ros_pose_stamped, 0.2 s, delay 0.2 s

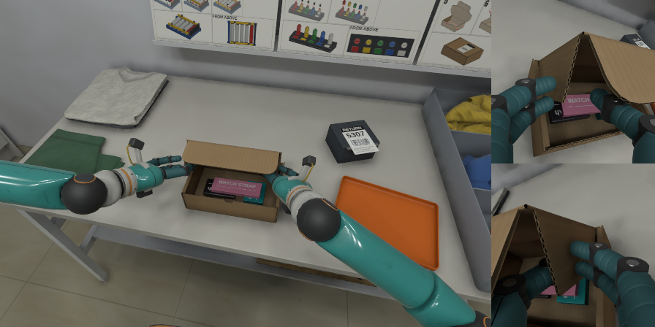R 568 -108 935, 79 36 -50, 16 -91 -39, 0, tips 0 -9 146, 12 5 146, -12 9 146. L 527 121 958, 79 -42 -45, -26 -89 38, 34, tips 0 26 146, 12 -25 147, -12 -27 147. Base. Camera 124 -123 1477, 64 14 -76, 21 -98 -1
right_pose: {position: {x: 0.5681, y: -0.1076, z: 0.9348}, orientation: {x: -0.867, y: 0.020, z: -0.450, w: 0.215}}
right_gripper: {position: 0.0000}
right_thumb: {thumb_x: 0.0000, thumb_y: -0.0088, thumb_z: 0.1458}
right_index: {index_x: 0.0115, index_y: 0.0051, index_z: 0.1461}
right_middle: {middle_x: -0.0115, middle_y: 0.0090, middle_z: 0.1464}
left_pose: {position: {x: 0.5271, y: 0.1214, z: 0.9578}, orientation: {x: 0.852, y: -0.022, z: 0.468, w: 0.233}}
left_gripper: {position: 0.0343}
left_thumb: {thumb_x: 0.0000, thumb_y: 0.0256, thumb_z: 0.1458}
left_index: {index_x: 0.0115, index_y: -0.0246, index_z: 0.1467}
left_middle: {middle_x: -0.0115, middle_y: -0.0270, middle_z: 0.1469}
base: {forward: 0.0000, left: 0.0000, turn_left: 0.000}

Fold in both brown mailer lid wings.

right_pose: {position: {x: 0.5686, y: -0.1074, z: 0.9311}, orientation: {x: -0.869, y: 0.020, z: -0.444, w: 0.218}}
right_thumb: {thumb_x: 0.0000, thumb_y: 0.0141, thumb_z: 0.1321}
right_index: {index_x: 0.0115, index_y: -0.0066, index_z: 0.1412}
right_middle: {middle_x: -0.0115, middle_y: -0.0080, middle_z: 0.1389}
left_pose: {position: {x: 0.5078, y: 0.1442, z: 0.9731}, orientation: {x: 0.864, y: -0.155, z: 0.421, w: 0.229}}
left_gripper: {position: 0.0468}
left_thumb: {thumb_x: 0.0000, thumb_y: 0.0326, thumb_z: 0.1458}
left_index: {index_x: 0.0115, index_y: -0.0316, index_z: 0.1467}
left_middle: {middle_x: -0.0115, middle_y: -0.0311, middle_z: 0.1470}
base: {forward: 0.0000, left: 0.0002, turn_left: 0.000}
